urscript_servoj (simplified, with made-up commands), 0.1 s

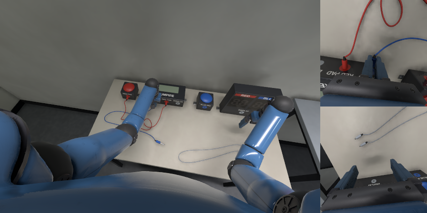R joints 27 18 97 0 -114 -27, 479 -422 162, 0 0 -100, 0 100 0, 94. L joints -9 26 64 -1 -86 8, 597 140 51, 6 0 -100, 1 100 0, 12. Torso joints 759. Base. Camera 98 12 869, 51 9 -85, 17 -99 0
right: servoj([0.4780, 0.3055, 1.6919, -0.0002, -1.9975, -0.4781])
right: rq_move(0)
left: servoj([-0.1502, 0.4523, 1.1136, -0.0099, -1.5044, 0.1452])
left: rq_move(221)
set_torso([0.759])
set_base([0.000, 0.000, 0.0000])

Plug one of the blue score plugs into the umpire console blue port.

right: servoj([0.4784, 0.3063, 1.6894, 0.0001, -1.9964, -0.4784])
left: servoj([-0.1510, 0.4671, 1.0910, -0.0088, -1.4938, 0.1435])
left: rq_move(254)
set_base([0.000, 0.000, -0.0003])
